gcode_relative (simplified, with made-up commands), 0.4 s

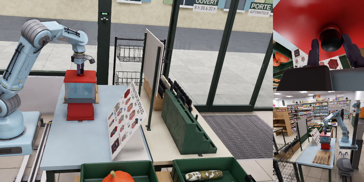R 423 212 1105, 0 -1 -100, 40 91 -1, 43. Base. Camera 422 -1161 1625, 23 88 -42, 97 -22 9

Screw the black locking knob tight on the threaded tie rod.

G91 G1 X0.6 Y1.4 Z0.2 A0.0 B0.0 C0.5 S0.1
